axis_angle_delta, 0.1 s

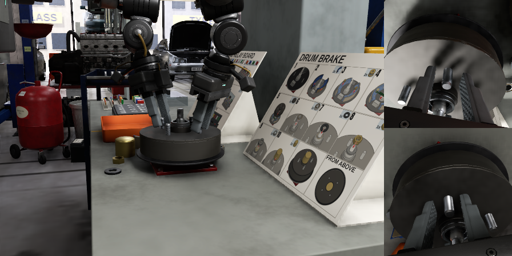R 540 -40 102, -22 22 -95, -71 -70 0, 32. L 465 37 102, 22 -22 -95, 72 70 0, 32. Camera 290 -846 274, 27 94 -21, 96 -27 0

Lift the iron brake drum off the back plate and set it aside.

right position: -0.1 -0.1 -0.4; rotation: -0.30 -0.94 -0.13 0.2
left position: -0.1 0.0 -0.4; rotation: -0.63 -0.76 -0.16 0.1
